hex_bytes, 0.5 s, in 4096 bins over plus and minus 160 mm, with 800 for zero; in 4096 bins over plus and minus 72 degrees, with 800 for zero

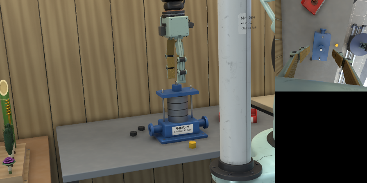R 140 277 1523, 0 100 0, 25 0 -97, 106. Camera 536, -1 21 98, 100 6 0

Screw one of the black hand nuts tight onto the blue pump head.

34B5E67498007FF714BCC
